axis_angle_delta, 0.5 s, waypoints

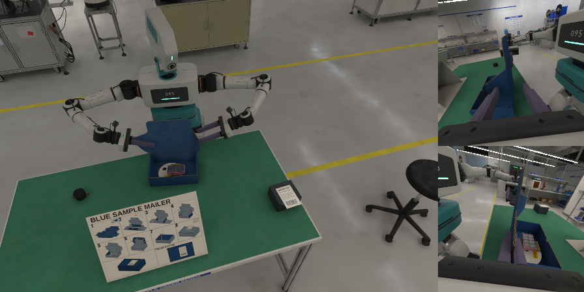R 404 -107 150, 3 94 -34, 100 -2 2, 3. L 408 145 181, 1 -94 -34, -100 0 0, 66. Base. Camera 1448 128 1182, -69 8 -72, 12 99 -1

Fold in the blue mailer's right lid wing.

right position: -0.2 0.2 0.0; rotation: 0.01 -0.01 1.00 1.3; gripper: 0.1
left position: 0.1 -5.6 -0.1; rotation: 0.50 0.85 0.18 0.1; gripper: 4.0
base: 0.0 0.0 0.0
